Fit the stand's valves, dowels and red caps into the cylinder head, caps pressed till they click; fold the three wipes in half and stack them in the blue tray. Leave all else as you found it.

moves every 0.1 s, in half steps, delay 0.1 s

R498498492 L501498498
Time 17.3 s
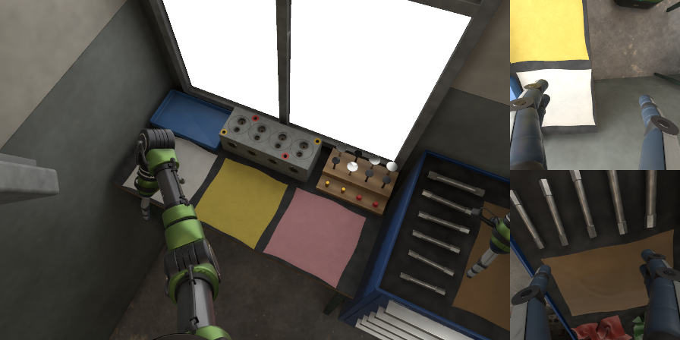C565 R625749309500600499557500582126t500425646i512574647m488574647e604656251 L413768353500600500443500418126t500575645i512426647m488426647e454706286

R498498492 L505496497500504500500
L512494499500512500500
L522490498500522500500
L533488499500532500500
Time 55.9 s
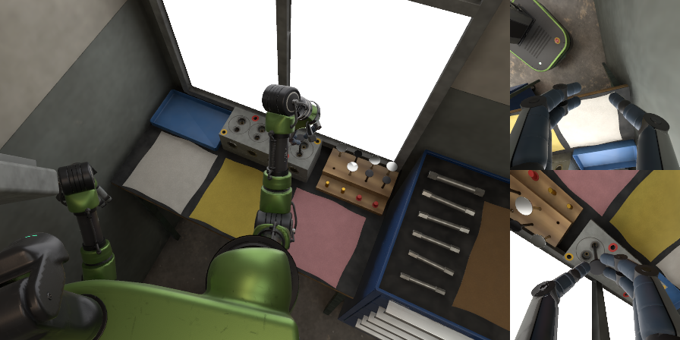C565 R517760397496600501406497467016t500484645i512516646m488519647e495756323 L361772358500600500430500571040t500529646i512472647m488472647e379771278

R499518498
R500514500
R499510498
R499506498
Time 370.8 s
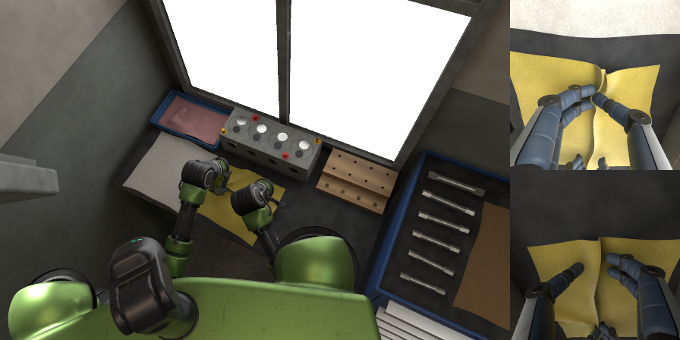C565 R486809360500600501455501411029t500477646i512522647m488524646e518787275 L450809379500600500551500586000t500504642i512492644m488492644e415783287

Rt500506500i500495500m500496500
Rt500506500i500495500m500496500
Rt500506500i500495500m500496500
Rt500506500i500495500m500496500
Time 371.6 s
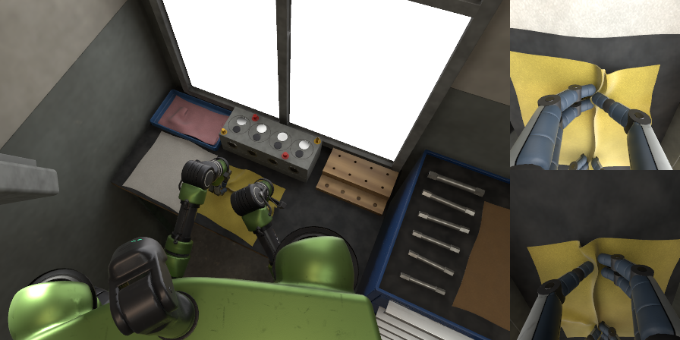C565 R486809360500600501455501411005t500492646i512511647m488515647e518787275 L450809379500600500551500586000t500504642i512492644m488492644e415783287

Rt500506500i500494500m500494500
Ri500494499m500494499
Rt500503499i500492499m500493499
Rm500492499
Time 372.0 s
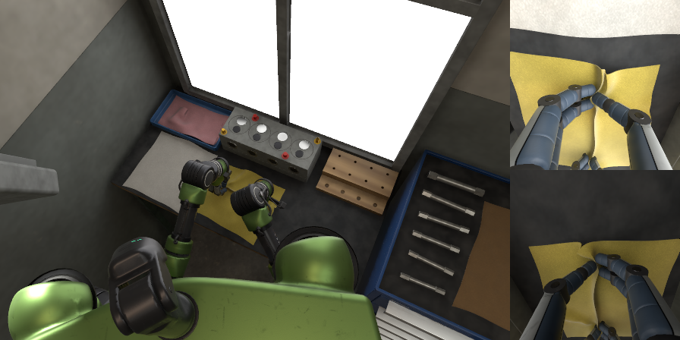C565 R486808360500600501455501411000t500494647i512509648m488511648e517787275 L450809379500600500551500586000t500504642i512492644m488492644e415783287

Ri500496498m500492499
Rm500492499
Rt500506498i500494498m500496498
Rt500514493i500488495m500490495
Rt500521489i500482492m500484492
Rt500526485i500478489m500480490
Rt500525485
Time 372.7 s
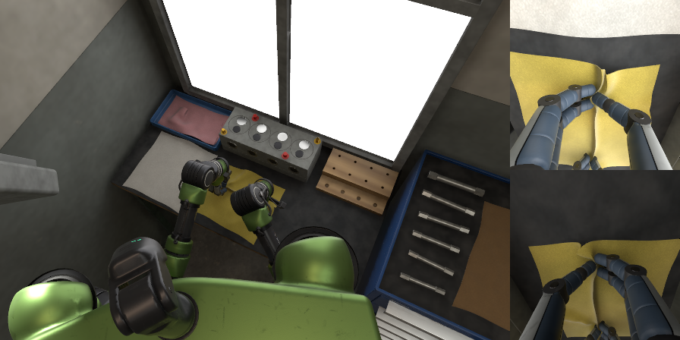C565 R486808360500600501455501411000t500493647i512507648m488509648e517787275 L450809379500600500551500586000t500504642i512492644m488492644e415783287

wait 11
R499494498 L499494498
R499490498 L499488498
R499480498 L499480498
R499474498 L501472498
R500466500500502500500 L501466498500502500500
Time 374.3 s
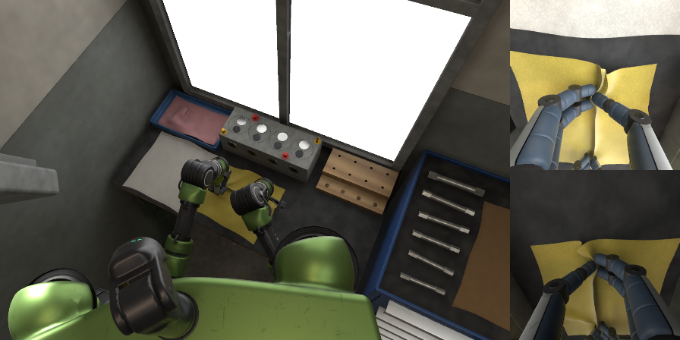C565 R486807360500600501455501411000t500493647i512507648m488509648e517787276 L450807379500600500551500586000t500504642i512492644m488492644e415783288

R500460500 L501460498502502499500
R502452499503502497500 L499450498506502498500
R502444499509500495500 L499442498509502495500
R500436500511500495500 L499434498511502495500
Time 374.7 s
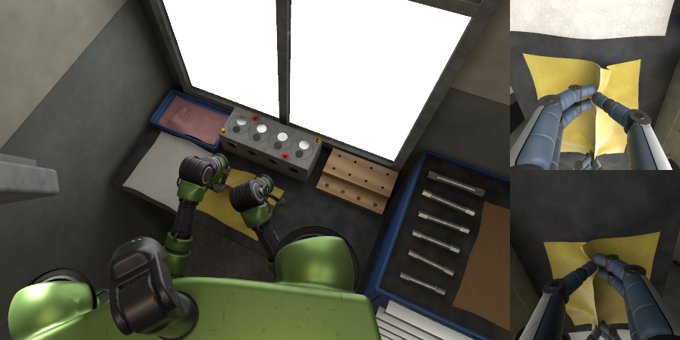C565 R486800360501600502454502411000t500494646i512506648m488508647e515787279 L451800379501600502552498585000t500504642i512493644m488493644e416782289

R500432500512500492500 L499432498511502495500
R500428500511500493500 L499428498511502495500
R501424502512500492500 L500424500511502495500
R501422502511500495500 L500420500513502494500
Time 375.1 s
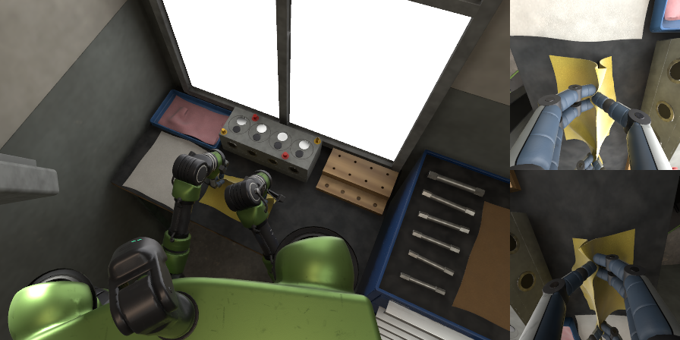C565 R486788361504600509455510411000t500494646i512506648m488508647e512787284 L451789379504600509553490584000t500504642i512493644m488493644e416782291

R501422502511500495500 L500420500513500494500
R501424502511500495500 L499424498511500495500
R500430500509500495500 L499430498509500495500
R500444500507500496500 L500442500508502498500
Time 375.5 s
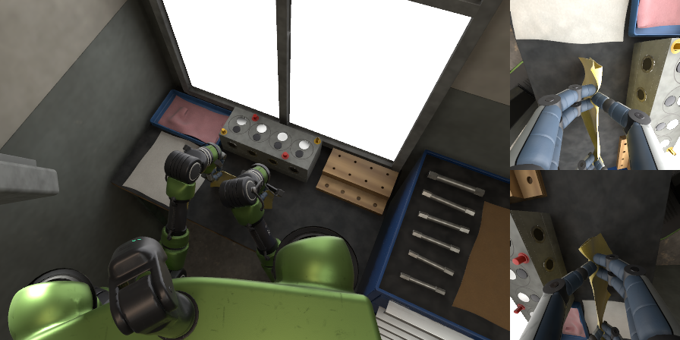C565 R486775361507598516455517412000t500494646i512506648m488508647e507786290 L451775380508598516553482583000t500504642i512493644m488493644e417780295

R500458500505500497500 L500458500506502498500
R500476500 L500474500
hold
hold
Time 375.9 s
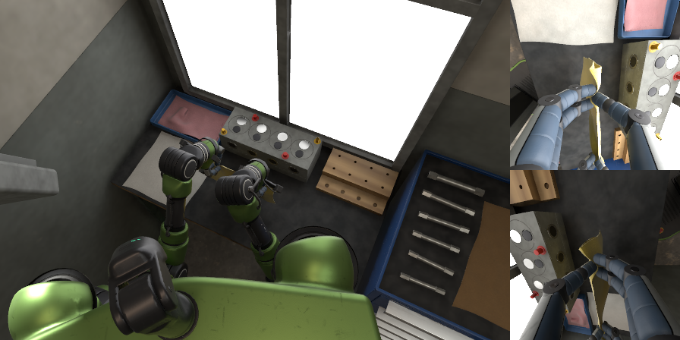C565 R486768362509598519455521413000t500494646i512506648m488508647e504785294 L451768380509598519553479582000t500504642i512493644m488493644e418779297

hold
hold
hold
L499500498
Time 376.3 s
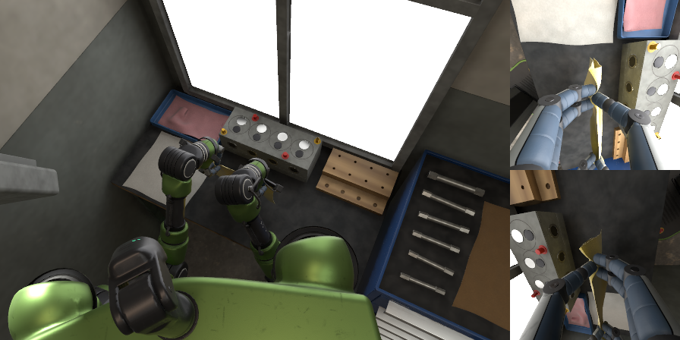C565 R486768362509598519455521413000t500494646i512506648m488508647e504785294 L451768380509598519553479582000t500504642i512493644m488493644e418779297

hold
hold
L499500498
hold
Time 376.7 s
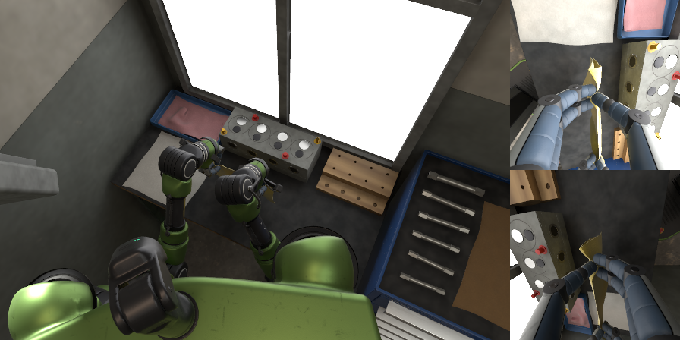C565 R486768362509598519455521413000t500494646i512506648m488508647e504785294 L451768380509598519553479582000t500504642i512493644m488493644e418779297

hold
hold
hold
hold
